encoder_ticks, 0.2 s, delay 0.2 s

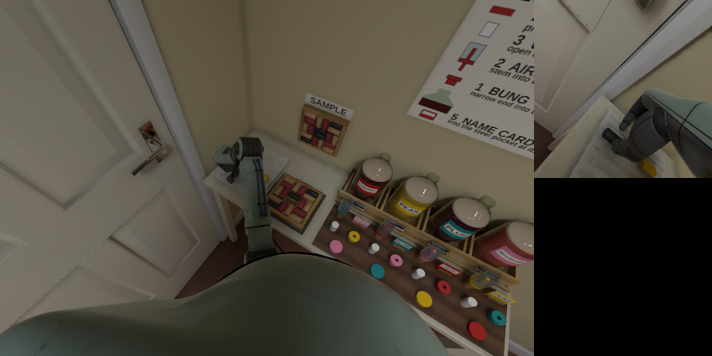R joints -30 20 94 21 -82 -48, 563 365 53, 16 -4 -99, 22 97 0, 10, tips 19 35 149, 21 77 150, 8 52 89, -13 48 80. Torso joints 552. Base. Head 21 55. Camera 97 26 802, 54 21 -82, 36 -93 0
1710,2277,3117,2287,1117,1506,10,19,35,149,21,77,150,8,52,89,-13,48,80,552,0,0,2048,2290,2673

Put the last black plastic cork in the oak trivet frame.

1710,2269,3097,2288,1144,1496,10,20,35,149,21,77,151,8,52,90,-13,48,80,552,0,0,2048,2290,2673
